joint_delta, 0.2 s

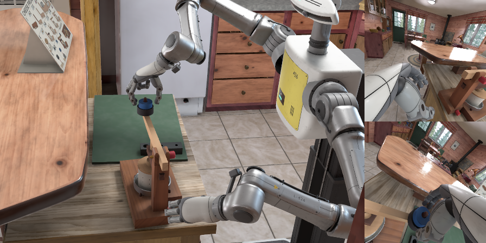R joints 109 51 -98 122 69 -76 109, 622 -67 305, -2 -1 -100, 98 -19 -2, 59, tips 12 13 134, 26 89 135, 7 88 135, -11 45 67. L joints 2 68 8 116 93 -54 37, 562 405 220, 4 -71 -70, -100 -4 -1, 58, tips 13 -14 134, 25 -88 135, 7 -88 135, -12 -89 131. Torso joints 798. Base. Camera 812 1472 1163, -18 -84 -52, -98 18 5

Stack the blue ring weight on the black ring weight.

R500500500500500500500498t500501500i500499500m500500500r500498504 L500500500500500500500501t500500500i500500500m500500500r500500500 B500500500
